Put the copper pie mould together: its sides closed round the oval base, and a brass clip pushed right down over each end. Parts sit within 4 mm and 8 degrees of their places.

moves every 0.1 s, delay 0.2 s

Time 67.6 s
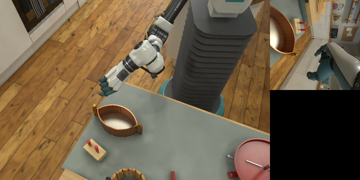C554 R467682383432568526466501406038t515510625i515583625m506543574r490541566l478539560e526682462

done
